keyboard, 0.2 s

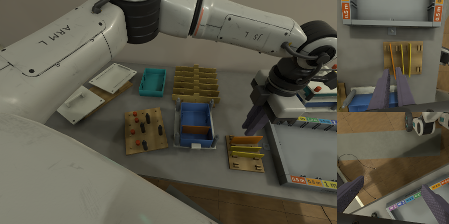R 497 276 -51, 0 100 0, -69 0 72, 128. L 239 395 249, -1 100 -1, 2 -1 -100, 14. Base. Head 29 52. Camera 495, 0 78 62, 100 0 0

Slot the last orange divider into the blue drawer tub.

L> d11 f11 s2
